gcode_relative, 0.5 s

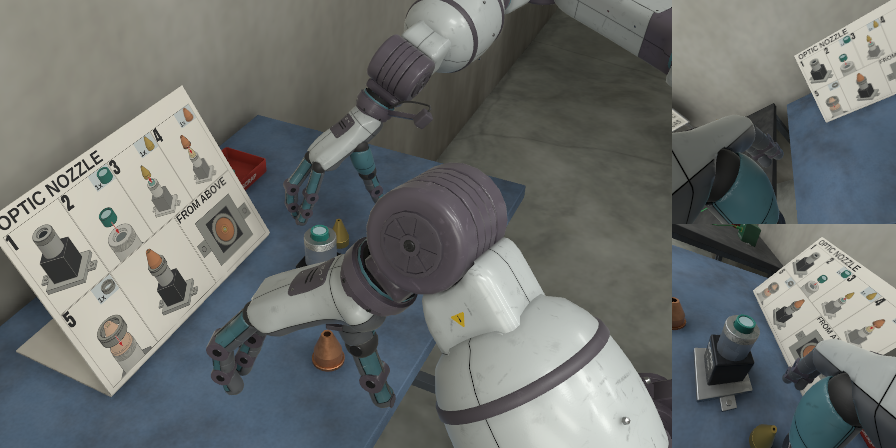R 739 -63 886, 0 0 -100, 85 52 0, 119, tips 21 -13 152, 33 128 154, 9 130 155. L 626 497 1097, 0 0 -100, -100 0 0, 119, tips 21 14 152, 30 -130 154, 6 -130 154. Base. Camera 465 975 1674, 21 -76 -61, -97 -24 -3

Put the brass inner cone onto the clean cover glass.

T1 G91 G1 X0.8 Y-1.2 Z-47.1 A0.0 B0.0 C0.0 S89.3
T1 M100 (thumb) -0.1 11.0 0.8
T1 M100 (index) -0.4 -17.1 0.6
T1 M100 (middle) -0.1 -17.8 -0.2
